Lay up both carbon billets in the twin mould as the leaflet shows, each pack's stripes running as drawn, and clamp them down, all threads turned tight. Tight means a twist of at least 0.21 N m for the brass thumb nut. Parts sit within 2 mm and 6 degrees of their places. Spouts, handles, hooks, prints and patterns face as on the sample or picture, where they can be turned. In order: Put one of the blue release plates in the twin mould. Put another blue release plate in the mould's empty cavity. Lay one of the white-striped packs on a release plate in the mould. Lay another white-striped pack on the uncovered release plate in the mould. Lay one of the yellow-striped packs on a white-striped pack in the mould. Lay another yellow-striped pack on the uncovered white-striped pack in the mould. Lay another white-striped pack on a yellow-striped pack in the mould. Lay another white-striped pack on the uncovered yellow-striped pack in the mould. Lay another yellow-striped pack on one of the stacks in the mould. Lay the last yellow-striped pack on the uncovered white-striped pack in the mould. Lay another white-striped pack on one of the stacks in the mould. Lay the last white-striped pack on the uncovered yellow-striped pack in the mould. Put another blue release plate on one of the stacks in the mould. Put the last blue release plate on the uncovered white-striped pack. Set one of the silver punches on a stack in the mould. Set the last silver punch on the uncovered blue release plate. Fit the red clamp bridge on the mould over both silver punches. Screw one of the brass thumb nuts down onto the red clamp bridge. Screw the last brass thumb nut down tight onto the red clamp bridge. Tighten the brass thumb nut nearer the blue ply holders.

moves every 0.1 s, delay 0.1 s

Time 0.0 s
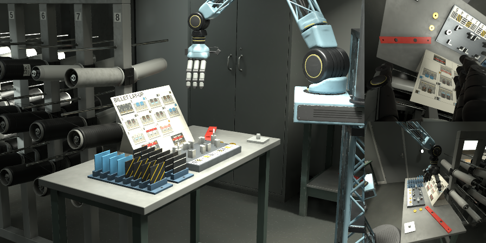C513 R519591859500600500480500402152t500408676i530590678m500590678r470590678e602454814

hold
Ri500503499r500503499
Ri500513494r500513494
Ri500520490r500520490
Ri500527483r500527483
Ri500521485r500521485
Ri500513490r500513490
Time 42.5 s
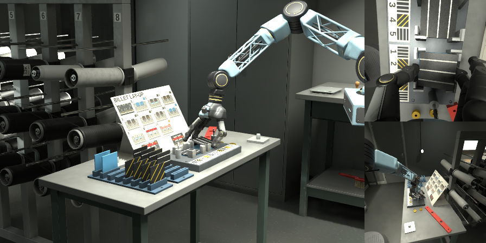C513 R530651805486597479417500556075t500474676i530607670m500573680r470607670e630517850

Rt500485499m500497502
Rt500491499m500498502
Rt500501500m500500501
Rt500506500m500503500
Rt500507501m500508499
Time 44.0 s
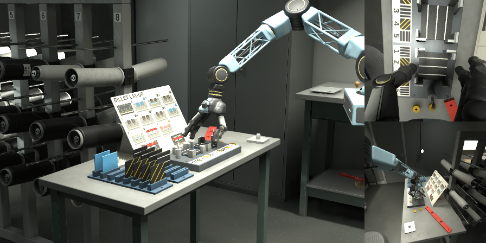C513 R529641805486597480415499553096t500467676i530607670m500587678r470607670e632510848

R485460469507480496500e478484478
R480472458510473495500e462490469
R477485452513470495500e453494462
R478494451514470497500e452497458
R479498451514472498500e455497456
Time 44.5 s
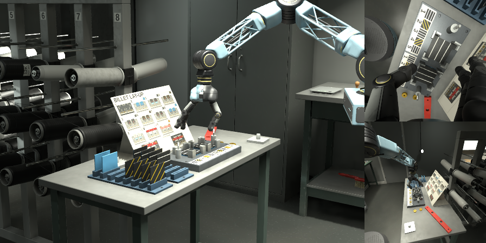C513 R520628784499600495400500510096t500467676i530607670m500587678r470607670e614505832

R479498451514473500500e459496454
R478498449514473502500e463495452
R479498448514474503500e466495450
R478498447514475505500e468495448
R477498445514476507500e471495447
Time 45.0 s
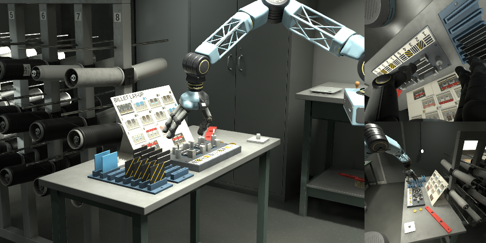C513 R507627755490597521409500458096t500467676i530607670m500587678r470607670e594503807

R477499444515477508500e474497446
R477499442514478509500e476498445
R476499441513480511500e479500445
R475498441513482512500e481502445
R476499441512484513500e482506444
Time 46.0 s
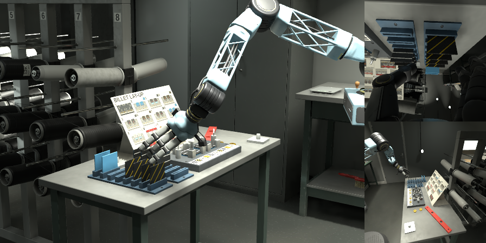C513 R484632701443572540443501418096t500467676i530607670m500587678r470607670e574512753

R498516497
hold
hold
hold
hold
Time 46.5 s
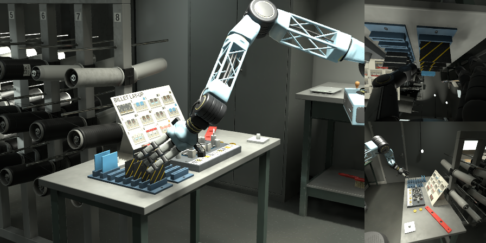C513 R484636700442571540444501417096t500467676i530607670m500587678r470607670e573515750

hold
R501510501
R501520501
R500527501499500500500e494518499
R500527501e493520499
R500525502e494518498
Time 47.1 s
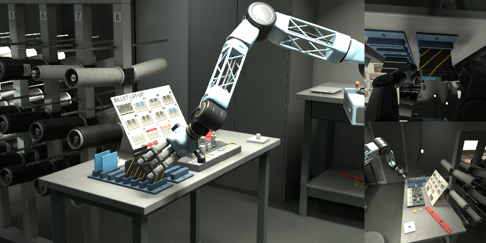C513 R484644700442571540444500417096t500467676i530607670m500587678r470607670e570522750

R500519500e496513497
R500511500e498507497
Re499503500
R500499500
hold
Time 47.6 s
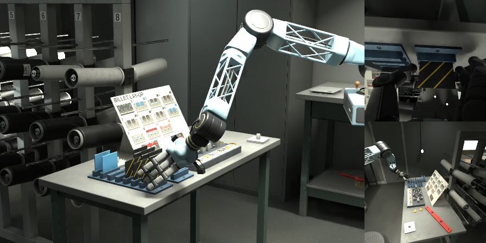C513 R484651701442571539444500417096t500467676i530607670m500587678r470607670e569525749

Rt500508500m500498499
Rm500488503
Rm500484504
Rm500484504
Rt500503500m500484503
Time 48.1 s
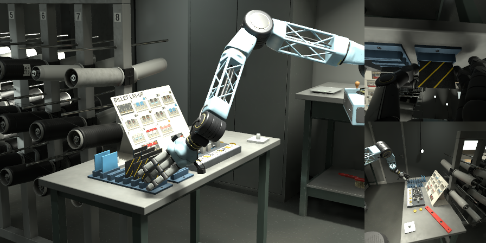C513 R484651701442571539444500417081t500473676i530607670m500577680r470607670e569525749

Rt500506499m500484503
Rt500509498m500484503
Rt500512496
Rt500514495
Rt500516494
hold
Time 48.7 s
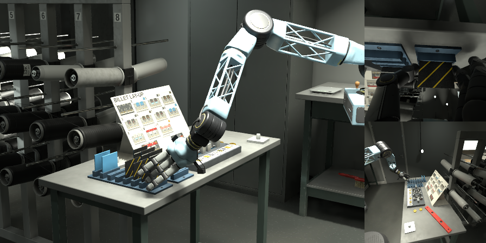C513 R484651701442571539444500417079t500475676i530607670m500577681r470607670e569525749

hold
R500486500
R501471501
R502455505e511468512
R505450514499500499500e514463520
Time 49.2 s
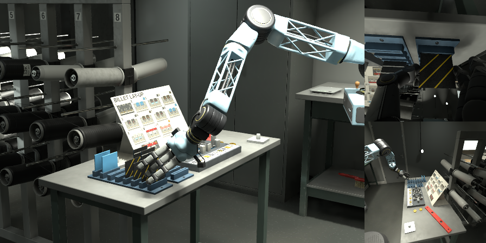C513 R484641701441571539444500417079t500476675i530607670m500578680r470607670e572517751

R509455530498500497500e518460533
R514466545497500494500e521462544
R517481556495501492500e522470552
R517492560494501490500e523477555
R517497560493500489500e523483556
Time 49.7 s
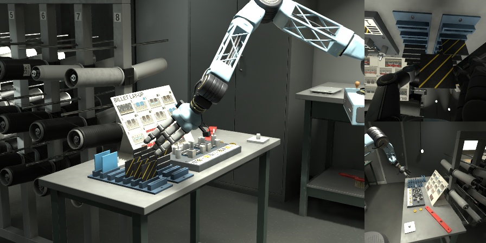C513 R491625724449579534444500417079t500477675i530607670m500579680r470607670e583500774

R517498558492500488500e524488556
R517498557490501486500e525493555
R516499557490501485500e525499555
R515499556489500484500e524506556
R515499557488500482500e524515558
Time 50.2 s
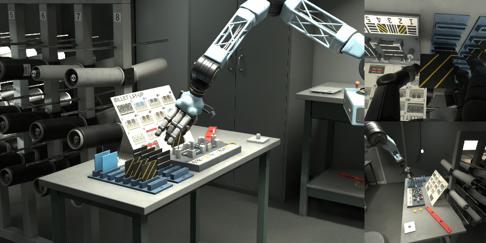C513 R500624753470593520444500417079t500477675i530607670m500579680r470607670e596496803

R516499561486501479500e522526559
R516500563484501477500e520536557
R516505562483500477500e513545549
R514511556484500477500e505550537
R510517539489500483500
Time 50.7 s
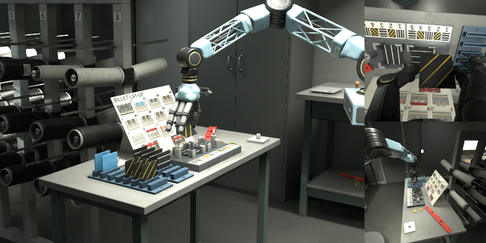C513 R509626784508600494444500417079t500477675i530607670m500579680r470607670e604515829

R505520521493501490500
R503514508
R501506503500500498500
hold
hold
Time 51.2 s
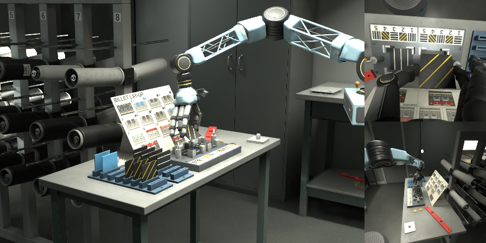C513 R511631790517598488444500417079t500477675i530607670m500579680r470607670e603523831

R501509499500501501500
R503519499499501501500
R504525498
R503525498499500501500e498516505
R502522499
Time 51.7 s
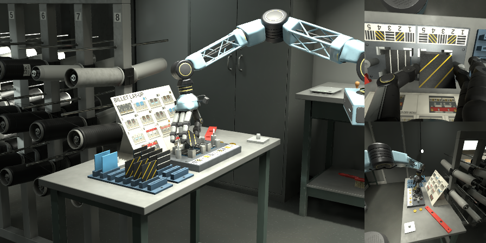C513 R512641789516598487443499418079t500477675i530607670m500579680r470607670e602527833

R500518501
R499517501
R498516500
R498513501
R498510501
